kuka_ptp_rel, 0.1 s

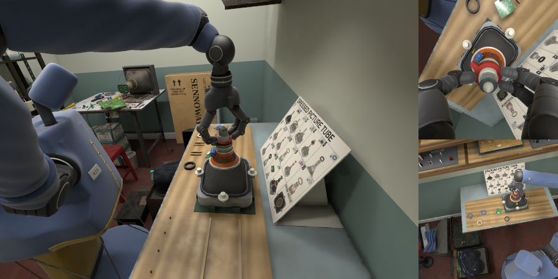R joints 154 32 -132 104 -77 50 132, 668 -236 214, -1 3 -100, 96 29 0, 44, tips 0 -35 159, 15 32 160, -15 32 160. Torso joints 329. Base. Camera 546 -787 522, 12 87 -48, 98 -18 -8

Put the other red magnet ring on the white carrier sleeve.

PTP_REL {A1 0.01, A2 0.02, A3 0.03, A4 0.05, A5 0.00, A6 -0.01, A7 0.05}
GRIP(29.9)
